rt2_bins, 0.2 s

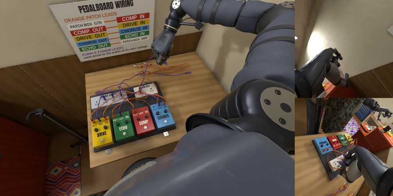R 440 -377 238, -2 -4 -100, -22 97 -4, 0, tips 18 36 106, 19 55 108, 6 46 62, -10 43 56, -22 42 51. L 521 285 368, 86 0 -50, -50 0 -86, 33, tips 15 -13 110, 15 -80 110, 7 -43 74, -10 -40 66, -21 -39 60. Base. Head -36 58. Camera 106 -40 672, 43 -31 -85, -59 -81 0

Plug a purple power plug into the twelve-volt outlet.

0 148 150 141 133 113 104 254 128 130 126 128 126 126 128 128 128 128 128 128 128 128 128 128 128 128 128 128 128 165 128 128 128 128 128 128 128 128 128 128 128 128 128 128 128 128 128 128 128 128
